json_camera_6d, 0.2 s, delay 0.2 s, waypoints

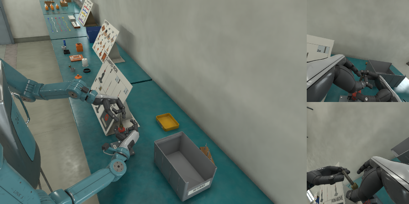R -129 101 970, -41 -53 74, 90 -36 24, 39, tips 15 10 124, 15 84 125, 6 44 74. L -146 66 952, 51 84 -18, -75 34 -57, 8, tips 15 -31 124, 15 -63 125, 6 -44 74. Base. Camera 788, 5 -83 -56
{"right": {"position": [-0.129, 0.101, 0.970], "rotation": [-0.142, -0.768, -0.625, 0.902, -0.361, 0.238], "gripper": 0.039, "thumb": [0.015, 0.010, 0.124], "index": [0.015, 0.084, 0.125], "middle": [0.006, 0.044, 0.074]}, "left": {"position": [-0.146, 0.066, 0.952], "rotation": [0.416, -0.423, -0.805, -0.751, 0.339, -0.566], "gripper": 0.008, "thumb": [0.015, -0.031, 0.124], "index": [0.015, -0.063, 0.125], "middle": [0.006, -0.044, 0.074]}, "base": [0.000, 0.000, 0.000]}

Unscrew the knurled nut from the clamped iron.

{"right": {"position": [-0.129, 0.101, 0.970], "rotation": [-0.139, -0.775, -0.616, 0.903, -0.355, 0.243], "gripper": 0.038, "thumb": [0.015, 0.010, 0.124], "index": [0.016, 0.084, 0.126], "middle": [0.006, 0.044, 0.074]}, "left": {"position": [-0.144, 0.067, 0.951], "rotation": [0.416, -0.424, -0.805, -0.750, 0.340, -0.567], "gripper": 0.002, "thumb": [0.015, -0.035, 0.124], "index": [0.015, -0.058, 0.125], "middle": [0.006, -0.044, 0.075]}, "base": [0.001, 0.000, 0.000]}
